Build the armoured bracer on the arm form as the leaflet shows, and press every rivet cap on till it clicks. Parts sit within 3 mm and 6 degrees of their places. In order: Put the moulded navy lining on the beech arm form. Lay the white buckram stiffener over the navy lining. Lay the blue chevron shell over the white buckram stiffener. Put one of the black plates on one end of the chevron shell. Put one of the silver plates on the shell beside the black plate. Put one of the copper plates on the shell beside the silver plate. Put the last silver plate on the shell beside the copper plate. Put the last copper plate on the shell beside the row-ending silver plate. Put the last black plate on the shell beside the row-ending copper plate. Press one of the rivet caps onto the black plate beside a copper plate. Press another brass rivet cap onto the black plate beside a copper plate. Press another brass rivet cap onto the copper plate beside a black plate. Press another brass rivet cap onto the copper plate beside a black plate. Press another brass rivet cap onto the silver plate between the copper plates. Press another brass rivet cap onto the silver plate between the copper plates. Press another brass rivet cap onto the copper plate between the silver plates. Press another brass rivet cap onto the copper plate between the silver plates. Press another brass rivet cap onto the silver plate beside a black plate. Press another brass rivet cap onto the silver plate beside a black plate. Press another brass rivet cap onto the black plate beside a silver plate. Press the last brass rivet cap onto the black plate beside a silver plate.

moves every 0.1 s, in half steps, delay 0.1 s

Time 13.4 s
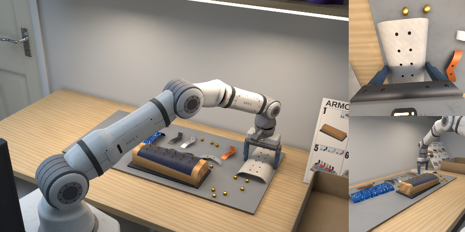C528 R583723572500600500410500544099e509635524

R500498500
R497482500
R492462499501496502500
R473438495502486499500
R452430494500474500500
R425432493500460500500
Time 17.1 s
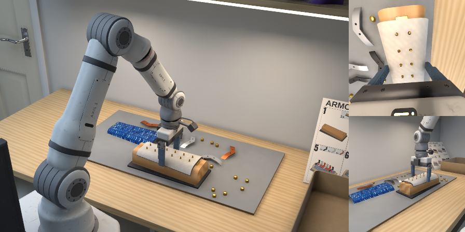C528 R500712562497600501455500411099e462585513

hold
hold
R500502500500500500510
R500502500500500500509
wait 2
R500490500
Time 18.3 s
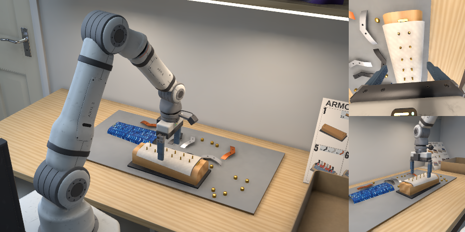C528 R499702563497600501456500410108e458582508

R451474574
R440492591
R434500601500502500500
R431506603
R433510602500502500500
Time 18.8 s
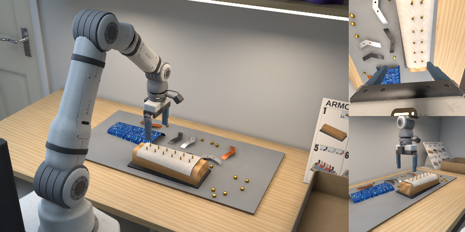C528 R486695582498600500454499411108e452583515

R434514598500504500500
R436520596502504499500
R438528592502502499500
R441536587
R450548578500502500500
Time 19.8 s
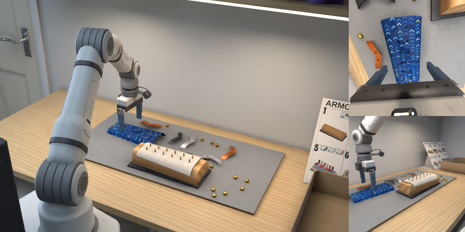C528 R460712623500600499451499413108e445604546

hold
hold
hold
R502500499
hold
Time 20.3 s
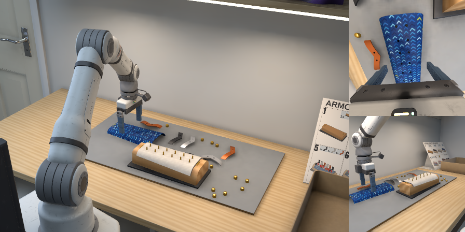C528 R460714623500600500451500413108e445605547

hold
hold
R501516502
R501532504
R501538504
R501534502
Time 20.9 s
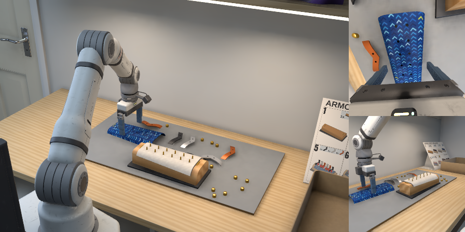C528 R460718623500600500451500413108e445607548

R500524500
R500516500500498500483
hold
hold
hold
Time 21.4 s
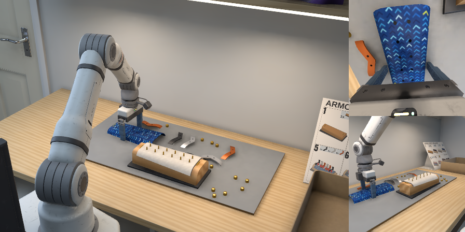C528 R460723623500600500452500412104e445610551

R500498500
R502482499
R502462496
R506434488
R514418476
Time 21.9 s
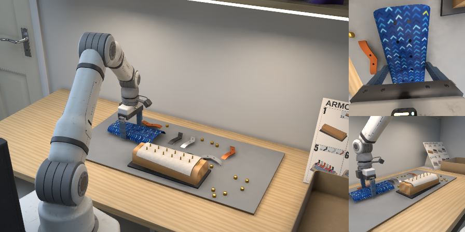C528 R460720623500600500452500412103e445608549

R530420454501500502500
R542434431
R553460409500498503500
R560484399
R564498394498496501500
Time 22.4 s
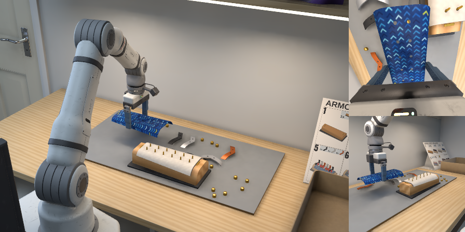C528 R469702609499600501452500412103e448593534

R564500394
R562498392501498502500
R562498395501498502500
R560498399
R555502408498498501500
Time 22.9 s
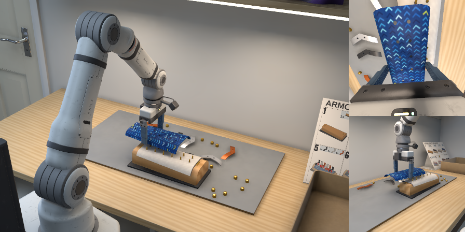C528 R486702581497600502455500411103e454584517

R539508431
R525514455
R512518480
R505516493
R502510499
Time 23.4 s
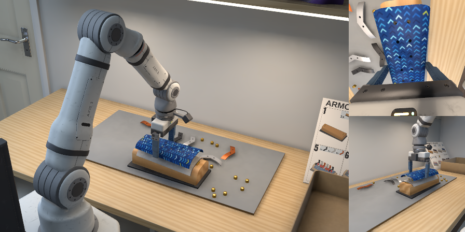C528 R495705564496600502455500411103e457582510

hold
hold
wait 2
R500502500
R500506500500498500500
R500510500
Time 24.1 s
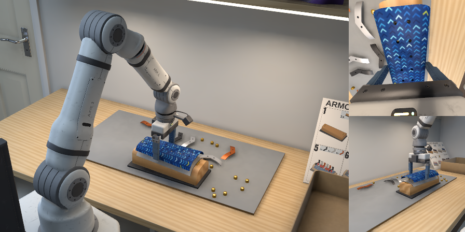C528 R495706564496600501455500410103e458583511

R502512499
R502512499
R500510500
R500510500
R500510500
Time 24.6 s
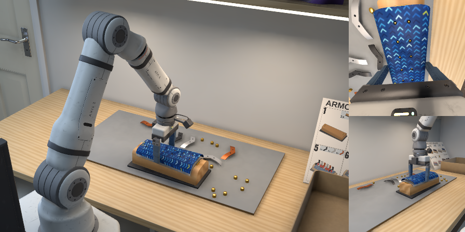C528 R495709564496600501456499410103e459584512

R500512500
R500512500
hold
hold
hold
R500500500500500500510
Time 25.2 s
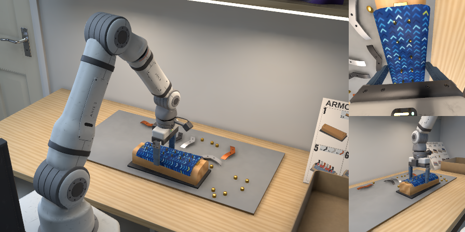C528 R495712564497600501456500410103e460585514

hold
hold
hold
R500492500
R500474500
R500454503500502500500
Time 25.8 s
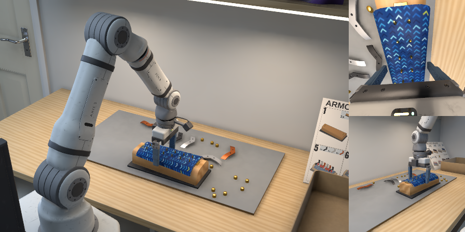C528 R495711564497600501456500410110e460585513

R501438507500504500500
R506442523500516500460
R515462552499536498460
R523486581499554498460
R529498604499568498460
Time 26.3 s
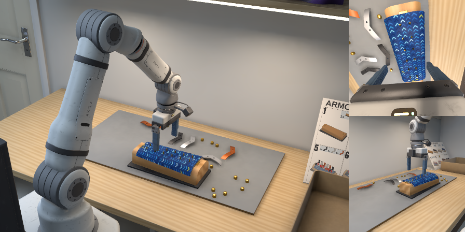C528 R497698570497600502444500417102e457582510

R532500615499578498460
R531500620499580498460
R532504618499580498460
R530510612499576498463
R527528596499566498500
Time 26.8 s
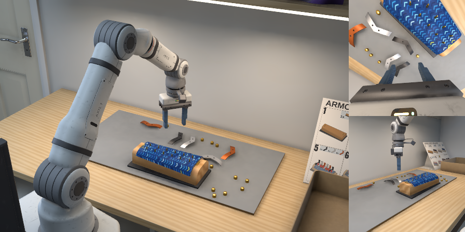C528 R505698599500600501404500471057e464595529

R519558569500548500500
R511574543500528500500
R505566519502514499500
R502548506502506499500
R500530500
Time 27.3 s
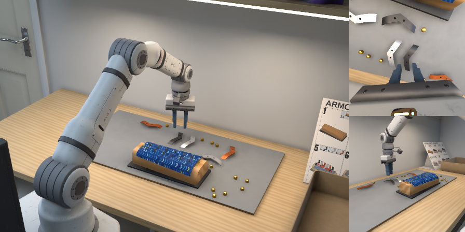C528 R509712616500600499400500509029e469612544

R500518500
hold
hold
hold
hold
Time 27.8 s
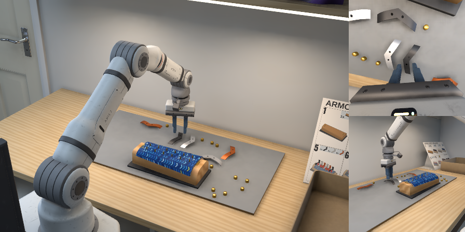C528 R510716616500600500400500510029e470613545

hold
R501512502500498500500
R502526506500496500500
R502528506
R500518503500498500479
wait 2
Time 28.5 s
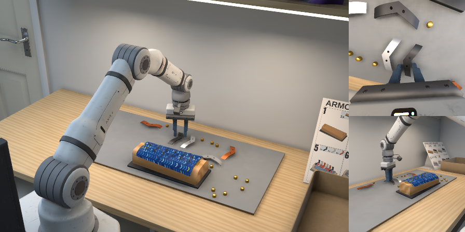C528 R510721617500600500400500508029e471616547

hold
hold
hold
R500496500
R499480498
R497460492
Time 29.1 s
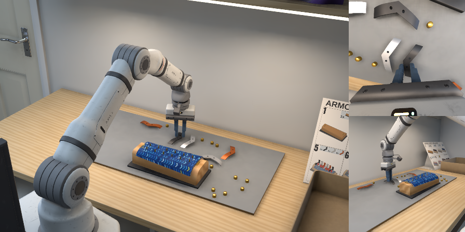C528 R510721617500600500400500508017e471616547

R486438476
R472424458
R456430435
R445446418
R438462406
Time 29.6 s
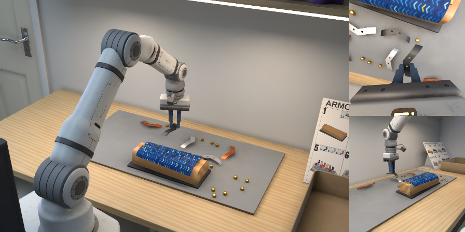C528 R503705606501600500400501508017e465603537

R435474401
R435486398
R440494405
R450500424
R464506445
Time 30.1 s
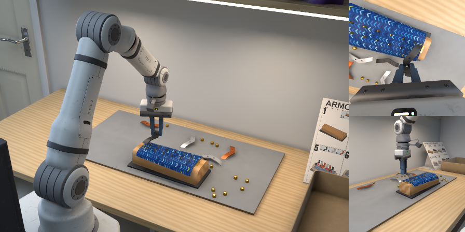C528 R486700581501600500400501508017e454585518

R478510466
R489508483
R495504494
hold
hold
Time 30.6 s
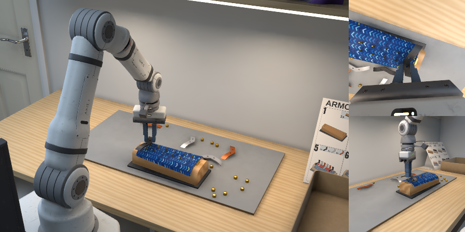C528 R482702575500600500400500508017e451582513

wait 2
R500502500
R500508500
R502510499
R502512499
R502510499
R500512500
